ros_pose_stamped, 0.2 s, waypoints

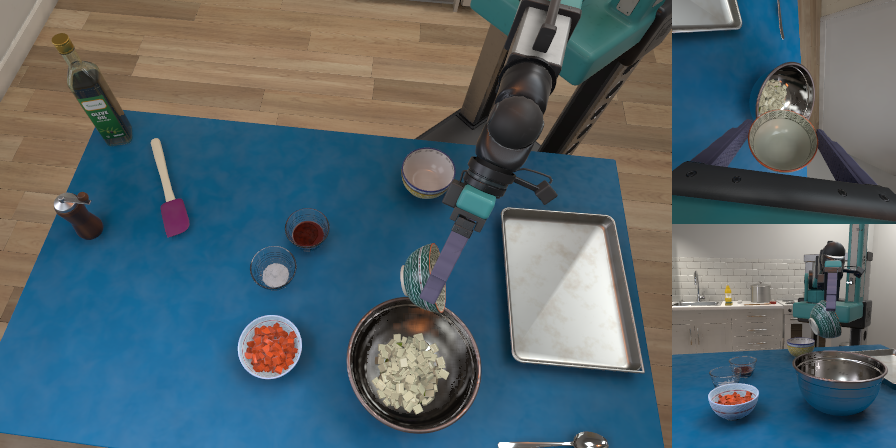R 772 385 1084, 64 27 -72, 66 29 69, 110. Camera 1079 509 1826, -29 -36 -89, -79 62 0
pose: {position: {x: 0.7719, y: 0.3847, z: 1.0843}, orientation: {x: 0.510, y: 0.775, z: 0.309, w: 0.207}}
gripper: {position: 0.1105}

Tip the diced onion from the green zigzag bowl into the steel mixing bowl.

pose: {position: {x: 0.7402, y: 0.3655, z: 1.0787}, orientation: {x: 0.541, y: 0.769, z: 0.325, w: 0.101}}
gripper: {position: 0.1009}
